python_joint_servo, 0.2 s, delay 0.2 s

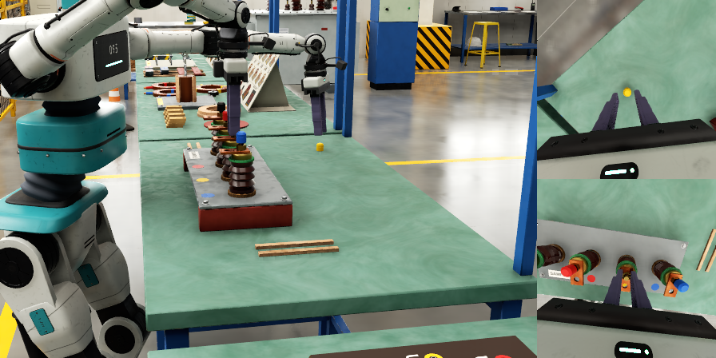R joints 125 3 -115 87 -52 73 51, 418 32 178, 0 0 -100, 34 -94 0, 18. L joints 88 50 -92 33 -85 82 -27, 571 567 65, 10 -2 -99, -17 -99 0, 37. Torso joints 369. Base. Camera 761 -1531 532, -16 95 -28, 99 17 0
right.servo_j([2.175, 0.049, -2.000, 1.526, -0.914, 1.274, 0.893])
right.gripper.move(0.018)
left.servo_j([1.541, 0.869, -1.611, 0.572, -1.481, 1.433, -0.472])
left.gripper.move(0.037)
torso.move(0.369)
base.move(0.000, 0.000, 0.000)

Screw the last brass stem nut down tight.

right.servo_j([2.286, -0.012, -2.137, 1.528, -0.755, 1.178, 1.734])
right.gripper.move(0.000)
left.servo_j([1.541, 0.869, -1.611, 0.571, -1.481, 1.432, -0.472])
